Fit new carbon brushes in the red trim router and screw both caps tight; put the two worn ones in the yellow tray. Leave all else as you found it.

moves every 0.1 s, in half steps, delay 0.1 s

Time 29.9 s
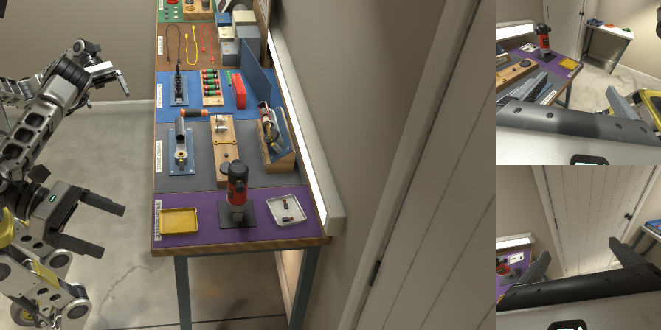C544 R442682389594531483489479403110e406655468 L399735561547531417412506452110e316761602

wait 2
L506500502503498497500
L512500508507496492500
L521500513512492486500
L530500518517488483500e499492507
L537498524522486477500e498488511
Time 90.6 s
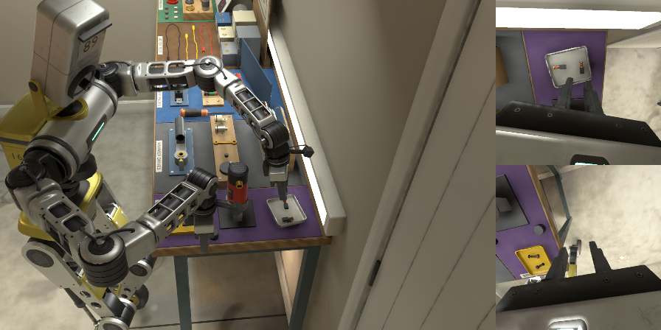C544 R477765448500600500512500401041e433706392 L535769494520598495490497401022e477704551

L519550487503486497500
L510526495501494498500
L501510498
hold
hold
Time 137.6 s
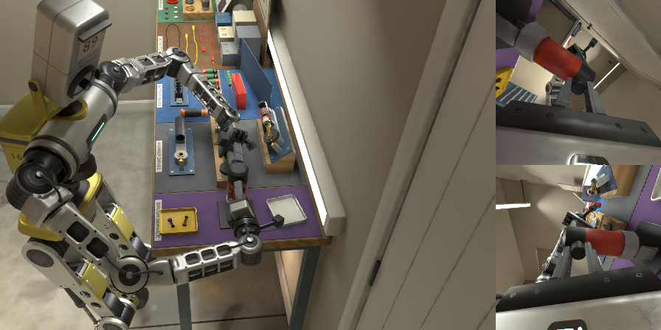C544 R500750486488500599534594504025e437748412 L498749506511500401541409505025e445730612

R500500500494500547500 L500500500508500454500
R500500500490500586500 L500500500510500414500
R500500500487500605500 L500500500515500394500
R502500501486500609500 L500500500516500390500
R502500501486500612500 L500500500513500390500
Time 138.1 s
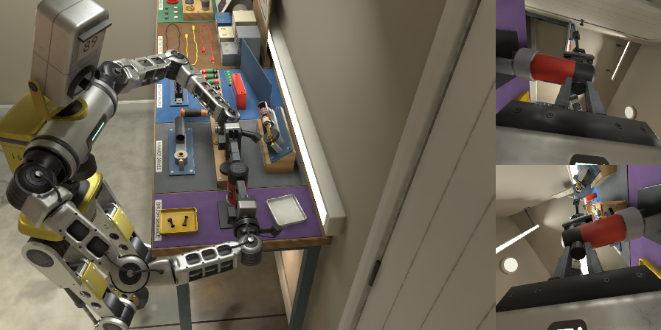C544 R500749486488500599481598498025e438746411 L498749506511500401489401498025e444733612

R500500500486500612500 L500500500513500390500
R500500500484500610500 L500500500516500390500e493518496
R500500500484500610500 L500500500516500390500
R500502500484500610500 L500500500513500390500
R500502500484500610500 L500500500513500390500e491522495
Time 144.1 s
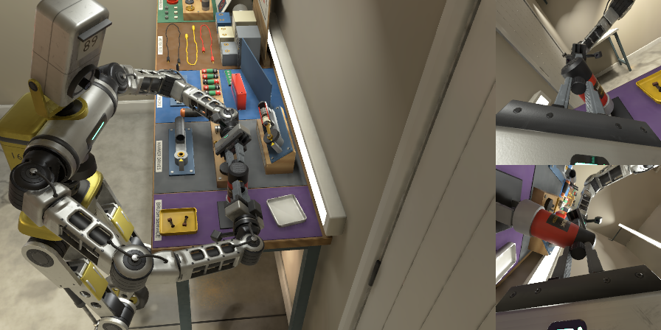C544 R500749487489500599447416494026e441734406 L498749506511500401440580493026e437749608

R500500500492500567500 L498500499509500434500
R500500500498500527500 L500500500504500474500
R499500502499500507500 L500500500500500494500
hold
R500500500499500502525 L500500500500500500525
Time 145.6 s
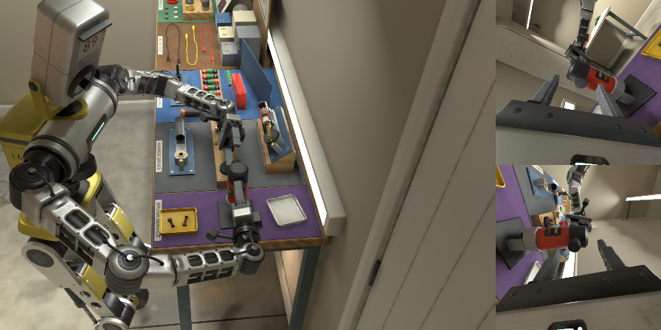C544 R500746477489500599484401499070e439730402 L495746515512500401476597497070e430751610

R481458457 L472460536e468480525
R486472470 L481472526
R495484485 L491484513
hold
R500500500
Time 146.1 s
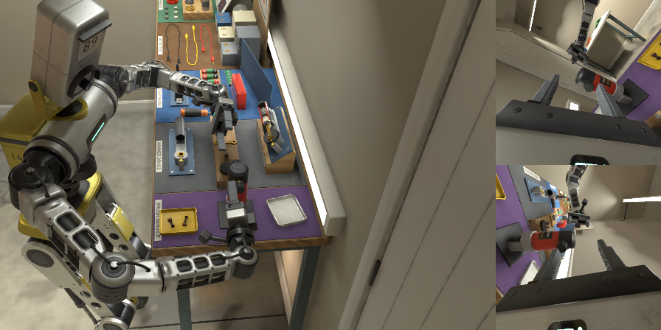C544 R496738469489500599484401499070e434725394 L490738523512500401476597497070e423746616

hold
hold
hold
hold
hold
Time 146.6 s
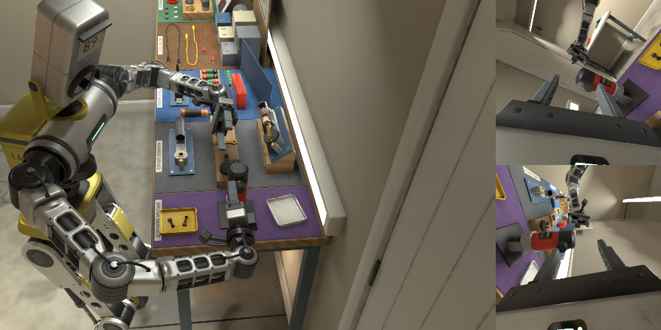C544 R496738469489500599484401498070e434725394 L490738522512500401476597497070e424746616

hold
hold
hold
hold
hold
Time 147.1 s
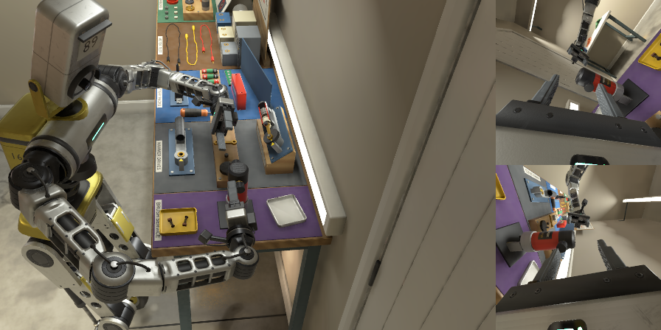C544 R496738469489500599484401498070e434725394 L490738522512500401476597497070e424746616

done
